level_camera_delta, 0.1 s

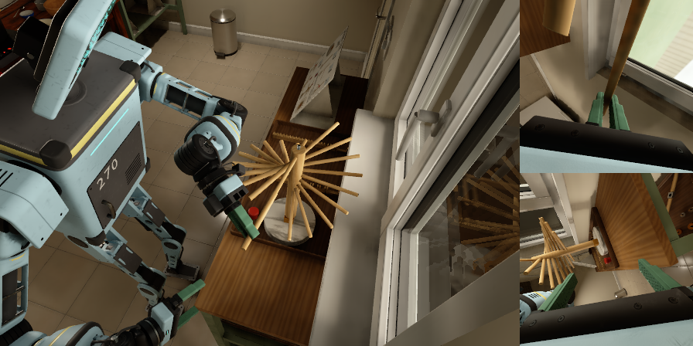R -171 857 267, 63 37 68, -25 93 -27, 110. L -24 622 331, 58 46 -67, 45 -87 -21, 12. Base. Camera 1815, -1 78 62, 100 1 0

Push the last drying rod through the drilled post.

L514500528500500500489 B500500500
